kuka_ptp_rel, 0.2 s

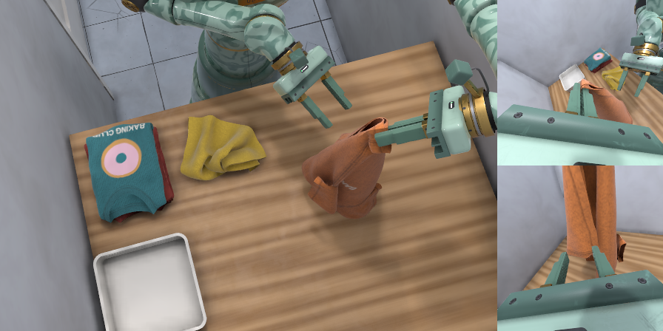R joints -1 -2 -49 107 -17 -49 39, 393 97 324, 82 46 -35, 49 -87 1, 45. L joints 57 21 -24 73 139 -125 -59, 509 109 517, -15 -83 -53, -67 48 -56, 3. Torso joints 567. Base. Camera 697 -149 1302, -24 6 -97, 26 96 -1

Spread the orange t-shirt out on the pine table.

L: PTP_REL {A1 -0.02, A2 0.01, A3 0.02, A4 0.06, A5 0.01, A6 -0.01, A7 0.03}
L: GRIP(0.0)
